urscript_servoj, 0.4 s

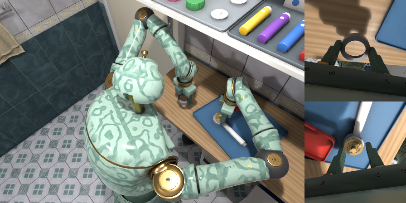R joints 111 24 -89 101 -116 110 -85, 484 -58 85, -4 5 -100, -81 -58 0, 46. L joints 144 30 -120 131 135 -76 116, 375 118 86, 0 1 -100, 17 -99 -1, 61. Torso joints 220. Base. Camera 48 -398 931, 17 56 -81, 89 -44 -11
servoj([1.9288, 0.4193, -1.5476, 1.7547, -2.0208, 1.9254, -1.4756]) # right
rq_move(149) # right
servoj([2.5138, 0.5311, -2.0939, 2.2803, 2.3621, -1.3271, 2.0290]) # left
rq_move(113) # left
set_torso([0.220])
set_base([0.000, 0.000, 0.0000])

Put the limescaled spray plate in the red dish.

servoj([1.9534, 0.3364, -1.5758, 1.7366, -2.0605, 1.9378, -1.4217]) # right
servoj([2.5327, 0.5814, -2.1128, 2.3349, 2.3520, -1.3325, 2.0331]) # left
rq_move(139) # left
set_base([0.000, 0.000, 0.0003])
